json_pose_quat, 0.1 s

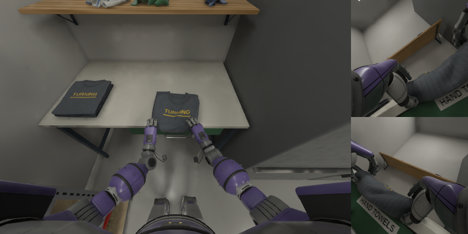R 445 -79 819, 76 37 -54, 49 24 84, 54, tips 15 13 125, 21 81 126, 4 82 125, -12 80 121. L 445 121 818, 84 0 -54, -54 0 -84, 51, tips 15 -13 125, 21 -79 125, 4 -79 125, -12 -79 122. Base. Head 0 54. Camera 79 0 1422, 58 0 -81, 0 -100 0
{"right": {"position": [0.445, -0.079, 0.819], "rotation": [0.255, 0.466, 0.744, 0.406], "gripper": 0.054, "thumb": [0.015, 0.013, 0.125], "index": [0.021, 0.081, 0.126], "middle": [0.004, 0.082, 0.125], "ring": [-0.012, 0.080, 0.121]}, "left": {"position": [0.445, 0.121, 0.818], "rotation": [0.338, -0.621, 0.620, -0.340], "gripper": 0.051, "thumb": [0.015, -0.013, 0.125], "index": [0.021, -0.079, 0.125], "middle": [0.004, -0.079, 0.125], "ring": [-0.012, -0.079, 0.122]}, "base": [0.000, 0.000, 0.000], "head": [0.002, 0.950]}

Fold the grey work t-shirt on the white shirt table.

{"right": {"position": [0.443, -0.080, 0.816], "gripper": 0.044, "thumb": [0.015, 0.017, 0.125], "index": [0.021, 0.076, 0.126], "middle": [0.004, 0.077, 0.125], "ring": [-0.012, 0.075, 0.121]}, "left": {"position": [0.443, 0.121, 0.815], "gripper": 0.043, "thumb": [0.015, -0.016, 0.125], "index": [0.021, -0.074, 0.125], "middle": [0.004, -0.074, 0.125], "ring": [-0.012, -0.074, 0.122]}}
